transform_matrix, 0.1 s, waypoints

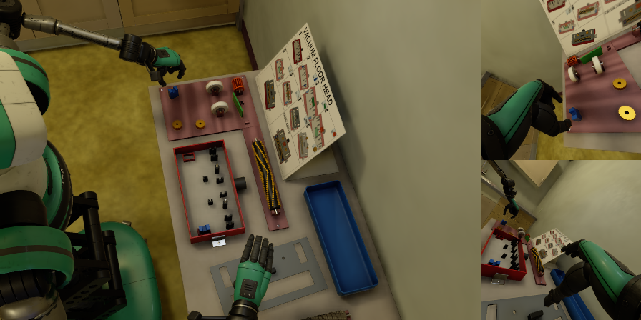R 481 -224 950, 32 56 -77, 36 68 64, 96, tips 15 -12 123, 21 106 124, 4 106 125, -13 107 122, -28 104 102. L 425 425 856, 1 -1 -100, -95 -30 -1, 25, tips 15 -19 124, 15 -75 125, 6 -44 74, -10 -40 66, -21 -39 60. Base. Camera 295 -560 2171, 17 44 -88, 96 -27 5
right matrix: -0.877 0.363 0.317 0.481 0.481 0.675 0.559 -0.224 -0.011 0.642 -0.766 0.950; gripper: 0.096; thumb: 0.015 -0.012 0.123; index: 0.021 0.106 0.124; middle: 0.004 0.106 0.125; ring: -0.013 0.107 0.122; little: -0.028 0.104 0.102
left matrix: 0.299 -0.954 0.009 0.425 -0.954 -0.299 -0.008 0.425 0.010 -0.006 -1.000 0.856; gripper: 0.025; thumb: 0.015 -0.019 0.124; index: 0.015 -0.075 0.125; middle: 0.006 -0.044 0.074; ring: -0.010 -0.040 0.066; little: -0.021 -0.039 0.060
base: 0.000 0.000 0.000

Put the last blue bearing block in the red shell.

right matrix: -0.874 0.366 0.319 0.481 0.486 0.676 0.554 -0.224 -0.013 0.640 -0.769 0.950
left matrix: 0.296 -0.955 0.008 0.425 -0.955 -0.296 -0.002 0.423 0.005 -0.007 -1.000 0.810; gripper: 0.026; ring: -0.010 -0.040 0.065; little: -0.022 -0.039 0.059
